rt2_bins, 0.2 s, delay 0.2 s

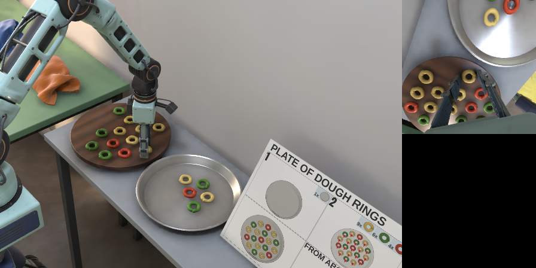R 533 60 49, 0 -1 -100, -72 -69 0, 47. Base. Camera -238 -874 1110, 57 52 -64, 71 -70 6

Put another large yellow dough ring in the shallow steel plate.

0 128 128 128 128 128 128 196 128 128 128
